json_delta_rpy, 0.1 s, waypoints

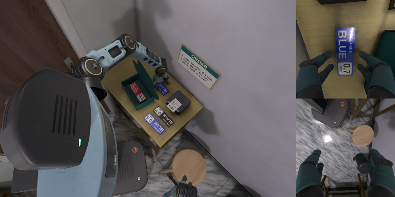R 353 -200 172, 0 0 -100, 88 48 0, 112, tips 19 -66 131, 19 66 131, -19 66 131, -19 -66 131. L 402 458 46, 0 0 -100, -88 -47 0, 61, tips 19 38 131, 19 -39 131, -19 -38 131, -19 38 131. Base. Camera 225 -112 1161, 7 39 -92, 98 -18 0

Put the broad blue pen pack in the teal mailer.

{"right": {"position": {"x": -0.1, "y": 0.1, "z": -0.1}, "thumb": {"thumb_x": 0.0, "thumb_y": 0.2, "thumb_z": 0.1}, "index": {"index_x": 0.0, "index_y": -0.2, "index_z": 0.1}, "middle": {"middle_x": 0.0, "middle_y": -0.2, "middle_z": 0.1}, "ring": {"ring_x": 0.0, "ring_y": 0.3, "ring_z": 0.1}}, "left": {"position": {"x": -0.4, "y": -0.3, "z": -28.4}, "rotation": {"roll": -0.3, "pitch": 0.0, "yaw": -0.1}, "thumb": {"thumb_x": 0.0, "thumb_y": -0.2, "thumb_z": 0.0}, "index": {"index_x": 0.0, "index_y": -0.3, "index_z": 0.0}, "middle": {"middle_x": 0.0, "middle_y": -0.3, "middle_z": 0.0}}, "base": {"forward": 0.1, "left": -0.1, "turn_left": 0.0}}
